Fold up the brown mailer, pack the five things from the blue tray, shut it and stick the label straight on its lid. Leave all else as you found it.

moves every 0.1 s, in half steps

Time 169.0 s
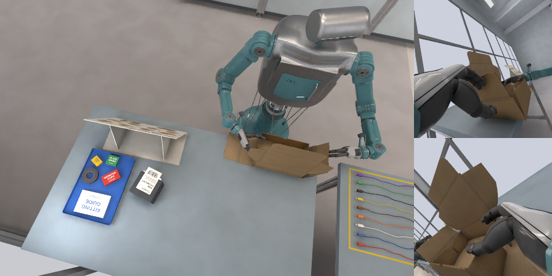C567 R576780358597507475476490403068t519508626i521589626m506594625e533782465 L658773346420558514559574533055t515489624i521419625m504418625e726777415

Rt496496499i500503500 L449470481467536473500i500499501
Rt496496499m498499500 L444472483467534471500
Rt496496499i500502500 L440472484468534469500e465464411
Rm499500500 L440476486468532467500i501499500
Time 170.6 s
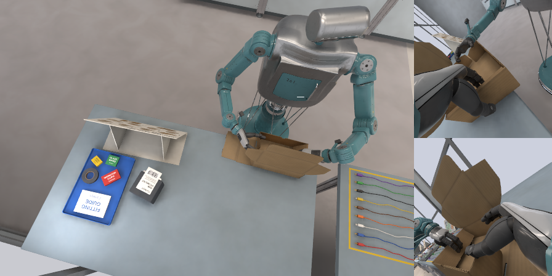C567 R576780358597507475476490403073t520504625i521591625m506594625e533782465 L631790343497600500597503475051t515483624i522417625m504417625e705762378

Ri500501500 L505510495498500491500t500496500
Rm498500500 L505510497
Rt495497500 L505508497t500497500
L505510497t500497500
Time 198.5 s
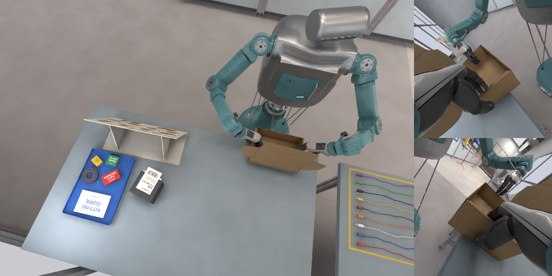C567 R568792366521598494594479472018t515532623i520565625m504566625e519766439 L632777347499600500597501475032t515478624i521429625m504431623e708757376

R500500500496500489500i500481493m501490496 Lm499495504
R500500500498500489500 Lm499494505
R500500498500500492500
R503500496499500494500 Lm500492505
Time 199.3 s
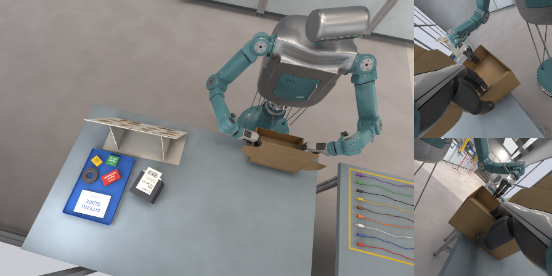C567 R568792366528596492592471472010t515535622i521560624m505561623e519767441 L632777347498600500597501475032t515478624i521429625m504431625e708757376

L504518499m499490504
Lm499489504
hold
R507500497500500500500 Lm499489504
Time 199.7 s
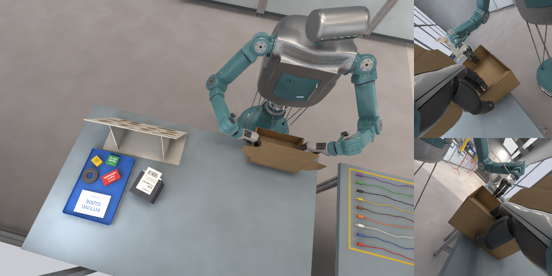C567 R568792366528596492592471472009t515536622i521559624m504561623e519767441 L632777347498600500597501475033t515478624i521429625m504431625e708757376

R507500497501500504500 Lm499488504
R507500497501498506500
R507502495502498509500
R507502495504500511500 Lm499488504
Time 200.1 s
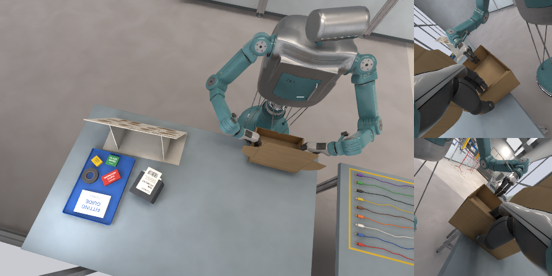C567 R568792366524597493593475472009t516536622i521559624m504561623e519766440 L632777347498600500597501475033t515478624i521429625m504430625e708757376

R509502496503500513500
R509506498503500513500 Lm499488504
R509510498503500513500
R507516497503498513500 Lm499487504
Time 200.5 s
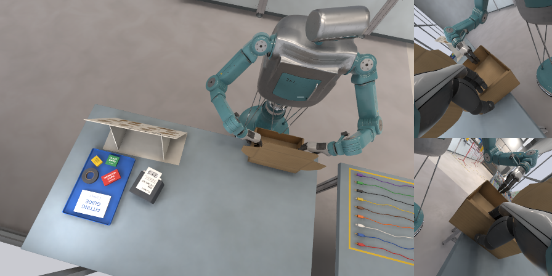C567 R568792366514599496595486471009t516535623i521558623m504560623e519765437 L632777347498600499597501475033t515478624i521429625m504429625e708757376

R507520497503498513500
R507524497503500513500 Lm500487504
R507528497506500511500t502522491i499490496
R504530499504500509500
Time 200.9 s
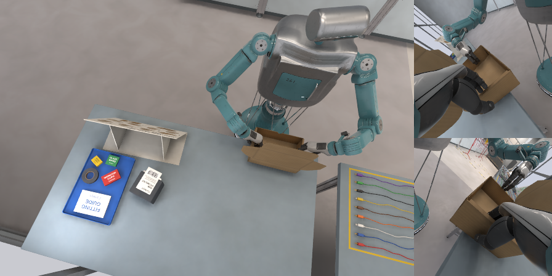C567 R568793366505600497596494471008t516535623i521558623m504559622e519764435 L632777347498600499597501475034t515478624i521429625m504429625e708757376

R504530499
hold
R502528498504498501500
hold
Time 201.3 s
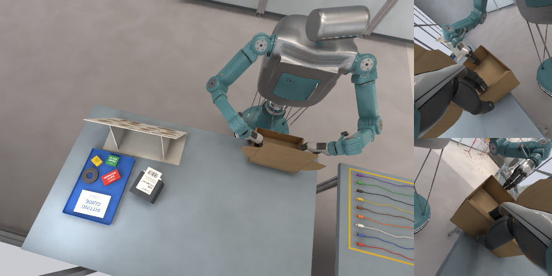C567 R568793366504600497596496471008t516535622i521558623m504559622e519764435 L632777347498600499597501475034t515478624i521429625m504429625e708757376

hold
R502522498502500500500
R502514500500500498500
R500508500
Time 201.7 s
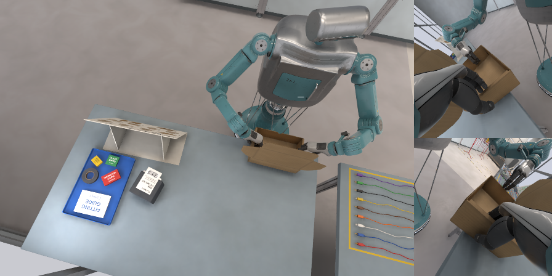C567 R568793366505600497596495471008t516536622i521558623m504560623e519764435 L632777347498600499597502475034t515478624i521429625m504429625e708757376

R500502500500500498500
R502502498499500496500 Lm499487504
R502502498498500491500t503523491i499486496m500494499
R500502498498500489500
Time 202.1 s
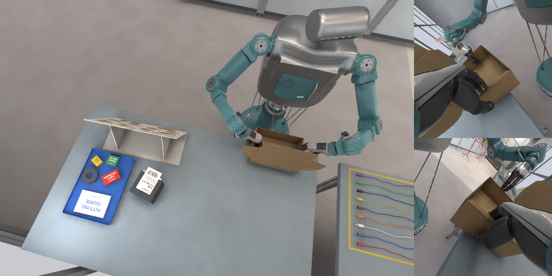C567 R567793366509600496595491471005t516537622i520557623m504558623e519764436 L632777347498600499597501475034t515478624i521429625m504429625e708757376

R500502498498500489500
R502502498496500489500t503523490i500486494m500494498
R502502498496500489500
R502500498498500489500
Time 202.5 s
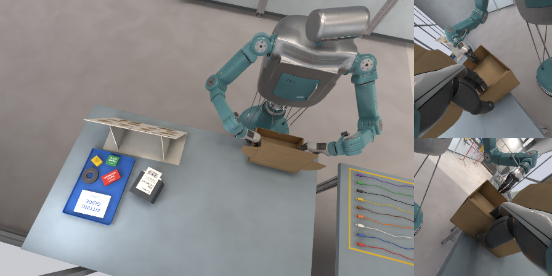C567 R567793366516599494594483471004t516538622i521556624m504557624e518765439 L632777347498600500597501475034t515478624i521429625m504429625e708757376

R502500498500500492500
Lm499486504
hold
hold
R507504497500500502500
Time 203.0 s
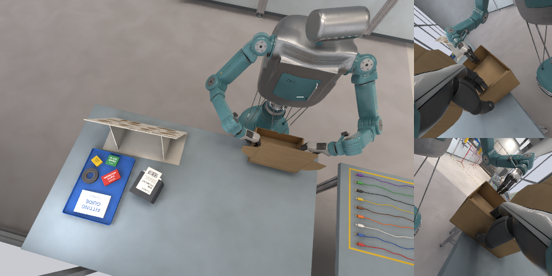C567 R567793366518598494594481471004t516538622i521556624m504558624e518765439 L632777347498600500597501475034t515478624i521429625m504429625e708757376

R507506497501500506500
R509510498502498509500
R509514496504498509500
R509516496504500509500
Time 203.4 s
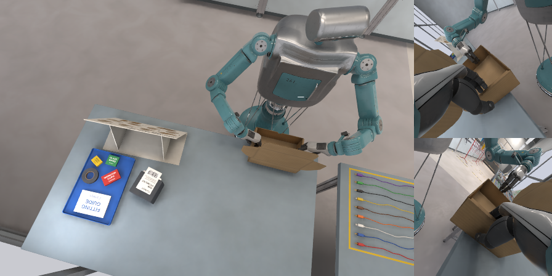C567 R567793366512599495595487471004t516538622i521556624m504557623e519765438 L632777347499600499597501475034t515478624i521429625m504429625e708757376

R511520496504500509500
R511522496504500509500 Lm499486505
R511526498504500509500
R509528498502500509500
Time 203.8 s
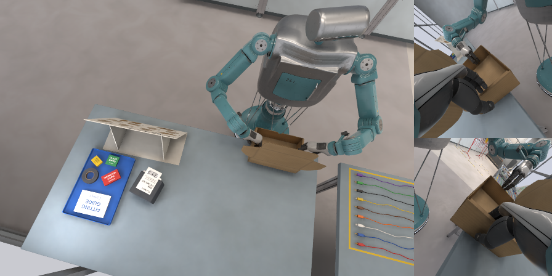C567 R568793366505600496595494471003t516537623i521555623m504556623e519764436 L632777347498600499597501475034t515478624i521429625m504429626e708757376

R509532498505498507500
hold
R509530498504500503500 Lm499486504
hold
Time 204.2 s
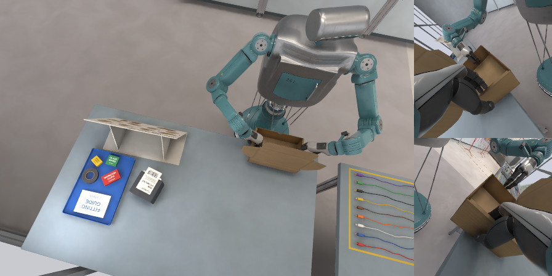C567 R568793366502600497596497471003t516536623i521554623m504555622e519764435 L632777347498600499597501475034t515478624i521429625m504429626e708757376

R507530497
Lm500485503
hold
R506528499 L500516498
R502518498 L498494498
R501506496500500500500 L497474493
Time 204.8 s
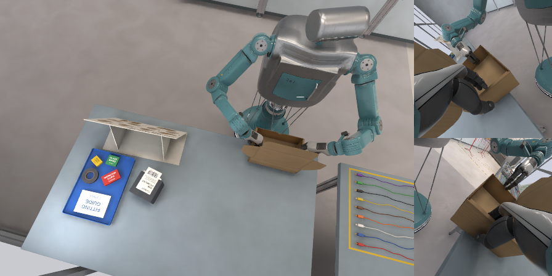C567 R568793366502600498596497471004t516536623i521554623m504555623e519764435 L632776347500600500597500475040t515478624i521429625m504416629e708757375

R497504473 L496468471m500506499
R495506446 L495484446m500512497
R496508430 L494496431m500512497
R495508423 L494500427
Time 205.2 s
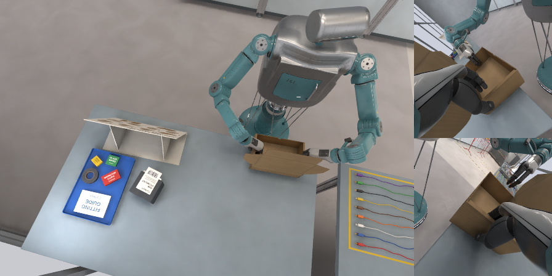C567 R567793354502600497596497471004t515537623i521555623m504557623e523762427 L631772336500600501597500475034t515478624i521429625m504427626e703752371

R495506423 L494498427
R493506425 L492498427
R494508427500500502500 L494500429
R495506434t503519493i499491496m500495498 L494500438498498500500
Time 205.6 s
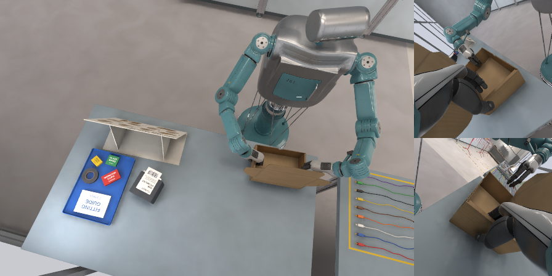C567 R567793341502600497596497471004t515537623i521555623m504557623e530757414 L630772323500600501597500475034t515478624i521429625m504428625e694744366

R496506458t501506498i500497499m500498499 L498500461
Rt500499500i500501500m500501500
R498508498t500499500i500501500
R498506500500500500500t500499500i500502500m500502500
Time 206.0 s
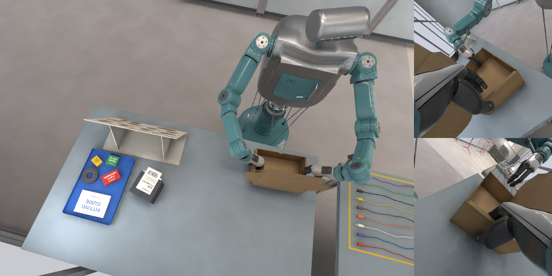C567 R566794336502600497596497471008t515535623i521557623m504559624e533754410 L630772318500600500597500476034t515478624i521429625m504428625e691741364

Rt500498500i500502500m500503500
R500502500t500493500i500506500m500506500
Rt500487501i500516501m500512501
Rt500488501i500515502m500512502
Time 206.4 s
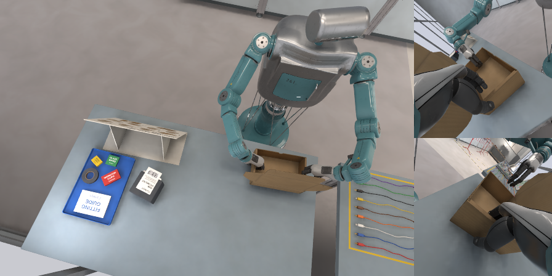C567 R566794336502600497596497471027t515526624i521568624m504568624e534754410 L630772318500600500597500476034t515478624i521429625m504428625e691741364

Rt500491501
hold
hold
Rm500501500
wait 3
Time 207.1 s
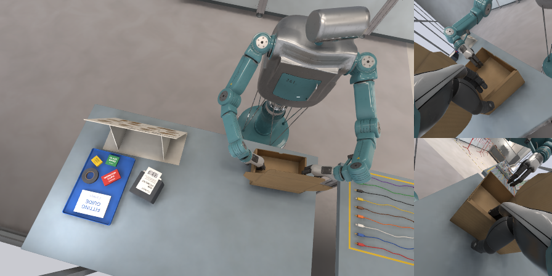C567 R566794336502600497596497471040t515519624i521574625m504574625e534754410 L630772318500600500597500476034t515478624i521429625m504428625e691741364

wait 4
R500496498
R499474496502498500500
R497448495502496502500
R495426493504496503500
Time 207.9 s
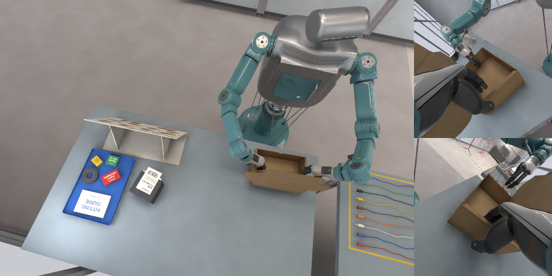C567 R566788335501600498596498473040t515519624i521574625m504574625e533751408 L630772318500600500597500476034t515478624i521429625m504428625e691741364

R491416492504494503500t500503500i500497500m500497500
R482426498t501504500i500498500m500499500
R473444505502498500500t501509499i500495499m500497499
R477470503t500502500i500499500m500499500 L498500500
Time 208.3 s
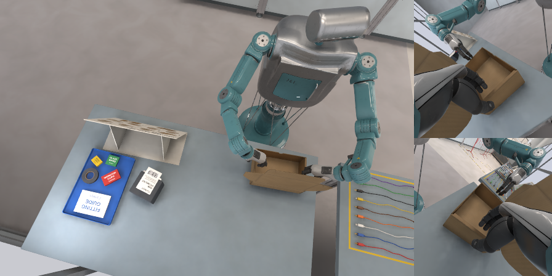C567 R562773335500600500597500475033t515524624i521571625m504572625e532743405 L630772318500600500597500476034t515478624i521429625m504428625e691741364

Rt500499500
hold
hold
R498514502500494500500 L509514514500494500500
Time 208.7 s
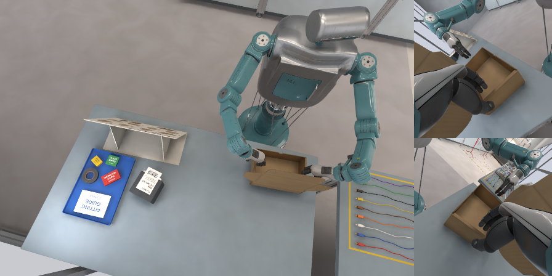C567 R561772335500600500597500475033t515523624i521571625m504572625e532742405 L630772318500600500597500476034t515478624i521429625m504428625e691741364

R496528501500488500500 L519526526500488500500
R498532500500490500500 L518532520500490500500
R500528500 L507528507
R500526500 L500526502
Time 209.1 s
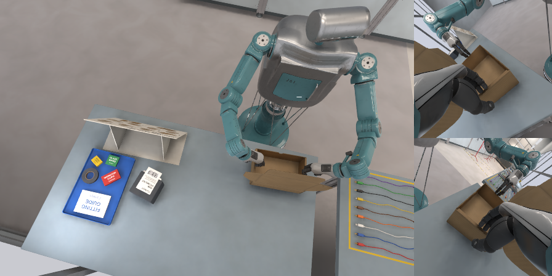C567 R561776335501600499598499481033t515523624i521571625m504570624e533743404 L633777321500600499598500481033t515478624i521429625m504429625e697747367

R498532500502500502500 L500528500
R498532500 L500528498m501498502
R498530500m500503503 L500528498503500496500m501497503
L500528500i500498500m501496503
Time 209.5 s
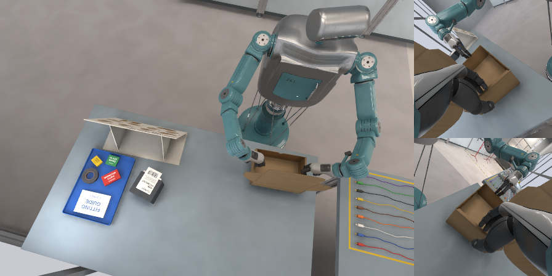C567 R562777334502600498598498482031t515523624i521571625m504567622e533744404 L632778321498600499598502481031t515478624i521430625m504432623e697748368

R498528500 L500528500m500495504
Rm500507506
R496526501m500509507 Lm500493505
Rm500511507 Lm500491505
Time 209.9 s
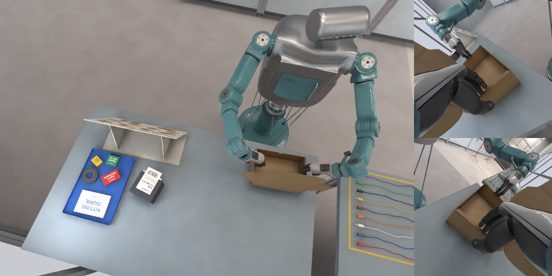C567 R562777334502600498598498482030t515523624i521571625m504566622e534744404 L631778322497600499598502482031t515477624i521428625m504434622e697748368

Lm500490506
Rm499513507
Rm499514507 Lm500489506
Rm499515507 L502526498m500488507
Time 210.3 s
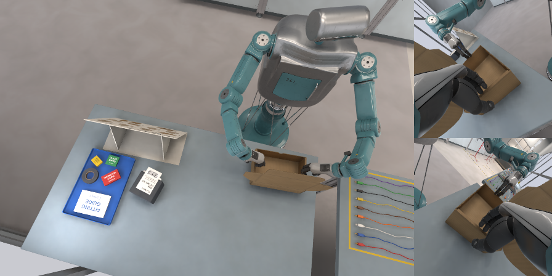C567 R562777334502600498598498482031t515523624i521571625m504567623e533744404 L631778322498600499598502482031t515477624i521428625m504433622e697748368

Rm499516507 Lm500487507
R494524501t500495500i500505500m500522506 L509510498t500506500i500495500m500479506
R492512500t500489500i500511500m500530504 L519478496t500511500i500490500m500471505e503490496
R489500502t500485500i500515500m500533503 L529450498506498501500t500516500i500485500m500469503
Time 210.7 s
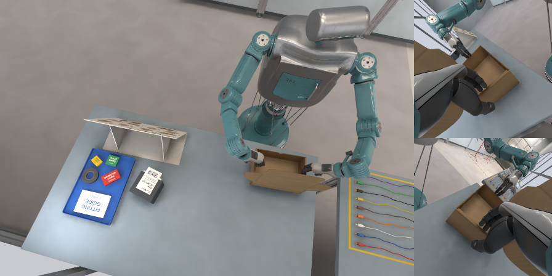C567 R561777335501600498598499481041t515518624i521576625m505573625e533744404 L633776322499600500598501482048t515482624i521423625m504416628e697748367

R491486502t500486500i500513500m499539500 L540434504509492518500t500513500i500487500m500487498
R491462504m500503498 L548448516512484531500m500503497
R491458506500502500500m500490499 L548476524516480542500m500508498
R490464508500506500500m500486499 L544496525517478546500
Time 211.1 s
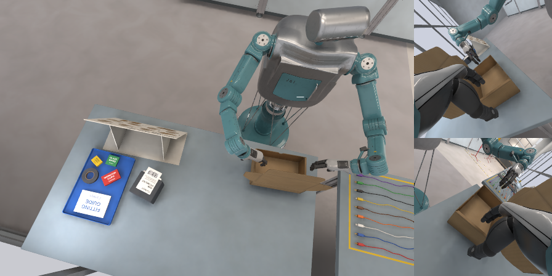C567 R559771335500600500598500481073t515505624i521589625m504598626e532741404 L642765324479597506597522492071t515495624i521411625m504408626e708751372

R491468514502512500500m500492499 L544504525519478547500
R494474519502518500500 L543504527519478547500m500501500
R498482522500520500500e470512527 L543506529519478549500
R500490522500520500500 L541508529519476547500
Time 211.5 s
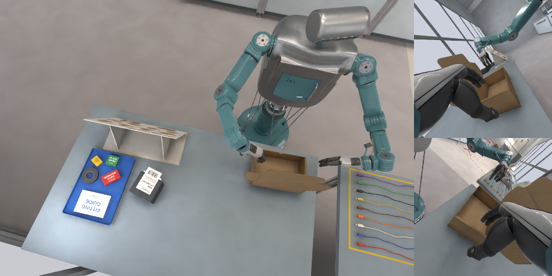C567 R557765339500600500595500470070t515504624i521589625m504590625e527742408 L649765331445583512584553512070t515496624i521411625m504410626e720763386

R500494522500522500500 L541510529519474545500e521558586
R501496523500522498500 L539510530522474543500
R501498523500522498500 L536512534525472540500
R501500523500522500500 L534512533527468536500
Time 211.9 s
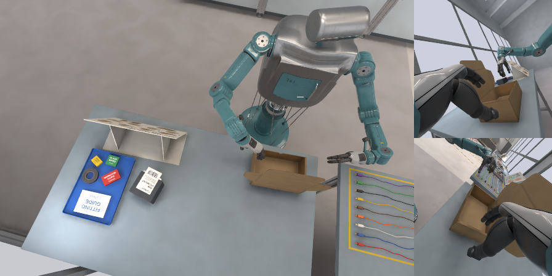C567 R558764344500600500589500455070t515504624i521589625m504590625e522746415 L656766337421560509559572536070t515496624i521411625m504410626e724774405

R501500523500522500500 L530512533528466532500
R503500523500522500500 L526512534531466529500
R501500523500522500500 L522512533531466527500
R501498523502520500500 L518510532531466527500e486522599
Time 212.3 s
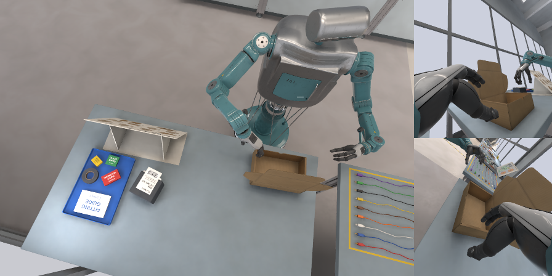C567 R558764349500600499580500441070t515504624i521589625m504590625e518749420 L662767344408540498530571564070t515496624i521411625m504410626e725780427

R501500523502520498500 L514508531533466527500e480516596
R502500521500522498500 L509506528533466527500
R504500521500522500500 L505504527531464527500
R502498521500520500500 L501502525529468520500
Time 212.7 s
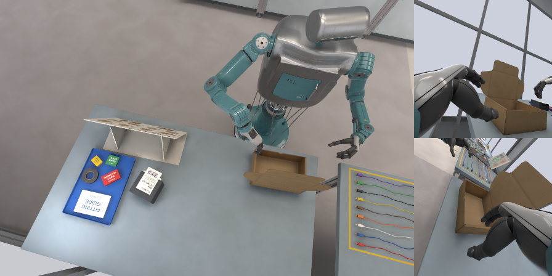C567 R559764353500600500570500429070t515504624i521589625m504590625e515751425 L663768349405524481497556583070t515496624i521411625m504410626e721782447

R501498516500516500500 L496500518525476509500e538468544
R502500513500512500500 L495498513520482502500e579446514
R502502511500510500500 L496496511518484500500e619412477
R502500511500510500500 L492492511514490493500e638380432
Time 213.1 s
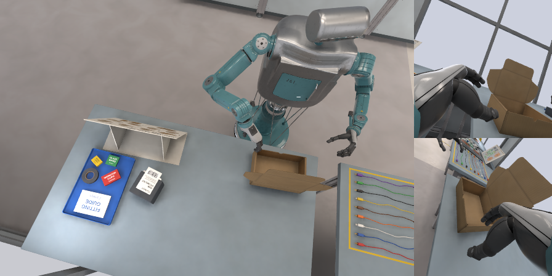C567 R559764357500600500562500422070t515504624i521589625m504590625e514752428 L663767352408525470482541589070t515496624i521411625m504410626e737770451

R502498511500510500500 L491492504508498483500e623364399
R502500511502512500500 L492496498505504476500e587372395
R500500510502512500500 L493494496503506474500e554388407
R499500514500512500500 L491492496504508468500e535386407
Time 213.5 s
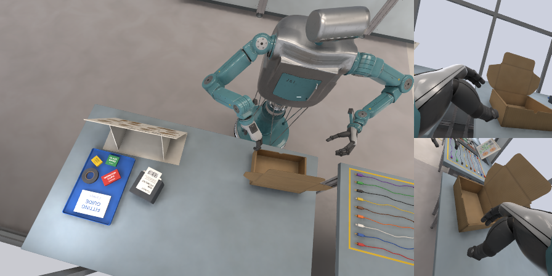C567 R559763359500600500556500417070t515504624i521589625m504590625e513752430 L661767353412539473489539591070t515496624i521411625m504410626e757744430

R502500519500516500500 L491490494504512458500e520372402
R502498521500520500500 L487488493504516452500
R502498519500520500500 L483490494503516454500
R502498519500518500500 L482490496503516458500
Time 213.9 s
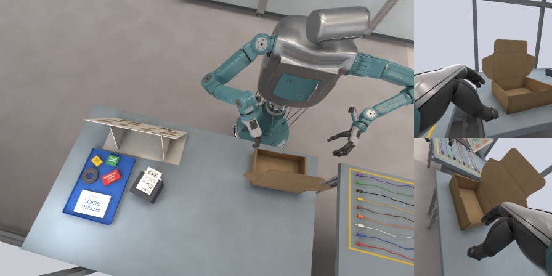C567 R559763363500600500544500410070t515504624i521589625m504590625e512753433 L659765352427566482510536593070t515496624i521411625m504410626e759722414

R502500521500518500500 L482490496503516454500
R502500521500520500500 L482490496504518450500
R501500523500522500500 L480490496505520448500
R503498523500522500500 L480490496505518448500
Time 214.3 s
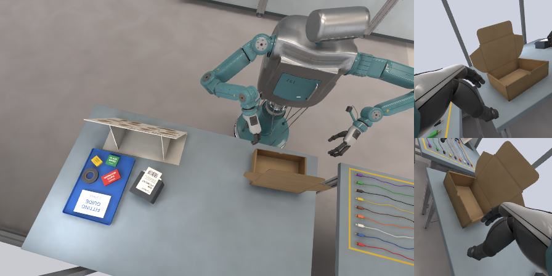C567 R560763367500600500530500405070t515504624i521589625m504590625e511754435 L656764352452587492534526590070t515496624i521411625m504410626e754708401

R501498523500522500500 L482492496505518448500e427380430
R502498521500520500500 L480492496505518448500e412376441
R502498521500518500500 L480492496504516450500
R503500517500516500500 L482492496503514456500e399402467
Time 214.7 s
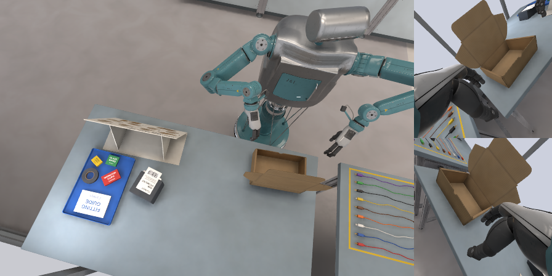C567 R560762372500600499515499401070t515504624i521589625m504590625e511755436 L654763351488599499552507585070t515496624i521411625m504410626e735682388

R500500510500510500500 L488496498502510472500e438446483
hold
hold
L500498500
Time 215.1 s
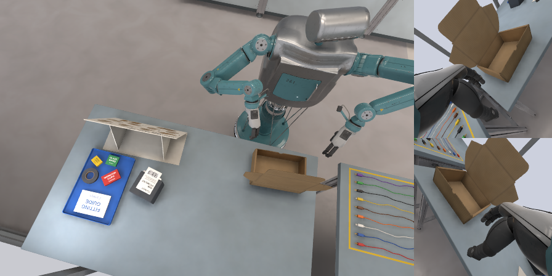C567 R560762373500600499511499401070t515504624i521589625m504590625e511755436 L653762351500600500556500583070t515496624i521411625m504410626e727675386

R500500500
B500497500
B500492500
B499485500
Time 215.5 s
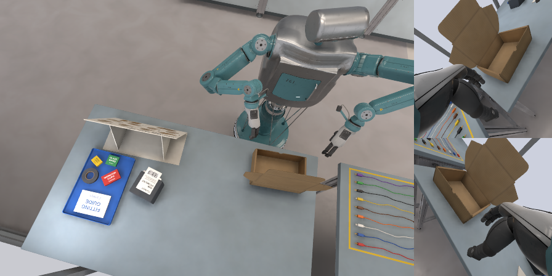C567 R559762374500600499511499401070t515504624i521589625m504590625e510755437 L652762351500600500556500583070t515496624i521411625m504410626e726675386

B499479500
B499474500
B499469499
B499463499
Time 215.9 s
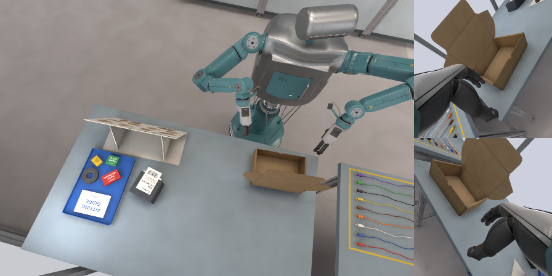C567 R550762376500600499511499401070t515504624i521589625m504590625e499755440 L643762354500600500556500583070t515496624i521411625m504410626e715675389

B499458500
B499453500
B498449499
B498445499
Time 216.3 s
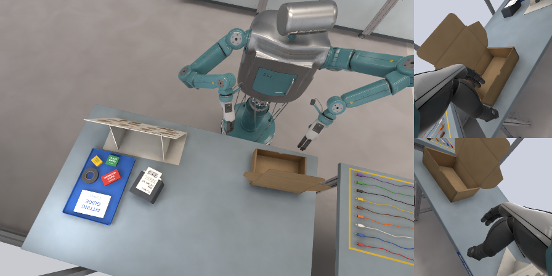C567 R528762382500600499511499401070t515504624i521589625m504590625e479755446 L621762360500600500556500583070t515496624i521411625m504410626e695675395

B498442500
B498438500
B498435499
B498433499
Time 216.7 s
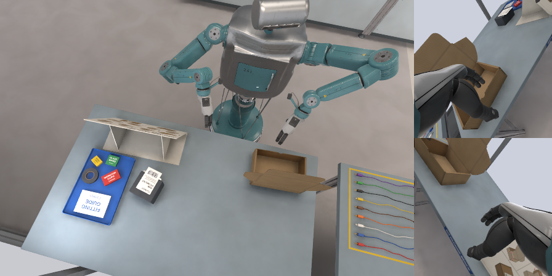C567 R502762390500600499511499401070t515504624i521589625m504590625e453755454 L594762367500600500556500583070t515496624i521411625m504410626e669675402

B498431499
B498430499
B498429499
B498428499
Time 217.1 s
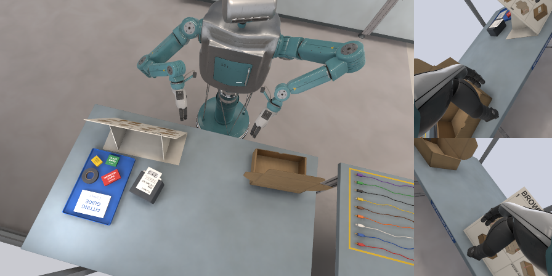C567 R472762399500600499510499401070t515504624i521589625m504590625e423755462 L564762376500600500556500583070t515496624i521411625m504410626e639675411

B497428500
B497429500
B498430499
B498431499
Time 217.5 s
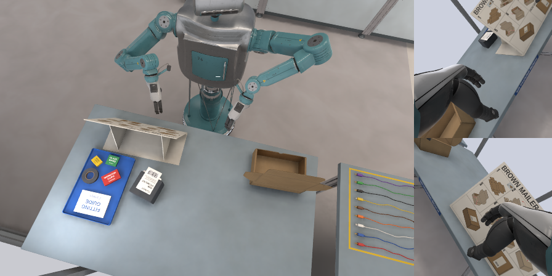C567 R441762408500600499510499401070t515504624i521589625m504590625e392755472 L533762385500600500556500583070t515496624i521411625m504410626e608675419

B498433499
B498435499
B498438499
B498442500
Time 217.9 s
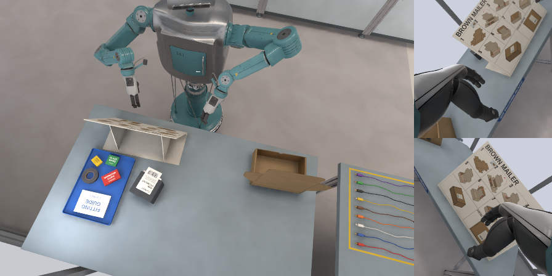C567 R413762417500600499510499400070t515504624i521589625m504590625e364755480 L505762393500600500557500582070t515496624i521411625m504410626e580675427

B498446500
B498450500
B499454499
B499458499
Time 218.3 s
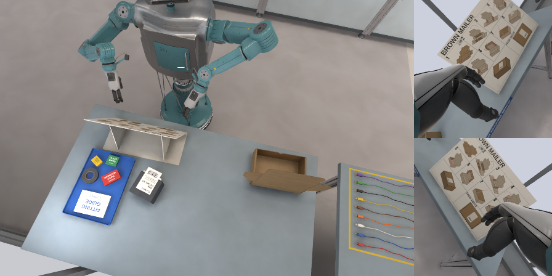C567 R391762423500600499510499400070t515504624i521589625m504590625e342755487 L483762399500600500557500582070t515496624i521411625m504410626e558675434

B499463500
B499469500
B499475500
B499480500
